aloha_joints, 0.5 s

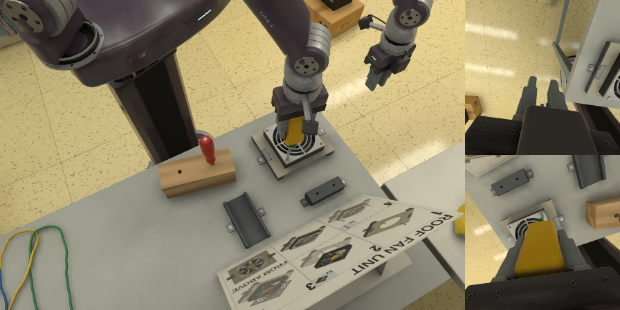R joints -34 38 32 74 0 36 -117, 435 63 210, 1 0 -100, -49 -87 -1, 46. L joints 22 45 35 70 1 29 -40, 470 353 142, 1 0 -100, -30 -95 0, 20. Torso joints 918. Base. Camera 642 -280 821, -36 29 -88, 69 72 -5
[0.379, 0.791, 0.619, 1.216, 0.013, 0.506, -0.694, 0.21, -0.589, 0.656, 0.559, 1.286, -0.007, 0.629, -2.035, 0.49, 0.918, 0.000, 0.000, 0.000]

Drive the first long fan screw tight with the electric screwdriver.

[0.379, 0.793, 0.618, 1.214, 0.013, 0.508, -0.694, 0.21, -0.588, 0.663, 0.561, 1.284, -0.001, 0.624, -2.041, 0.38, 0.918, 0.000, 0.000, 0.000]
